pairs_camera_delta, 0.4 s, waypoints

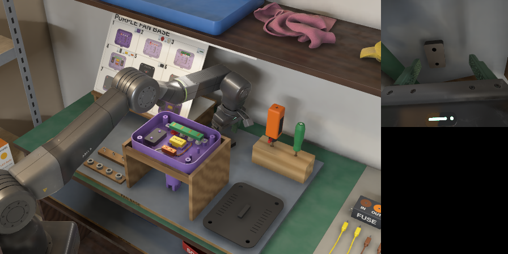R 116 29 1713, -13 68 72, -75 40 -52, 94. Camera 1908, -1 -79 -61

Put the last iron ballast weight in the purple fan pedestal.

position x=-4 y=+22 z=+23 rotation rx=+0.0 ry=-0.2 rz=+0.0
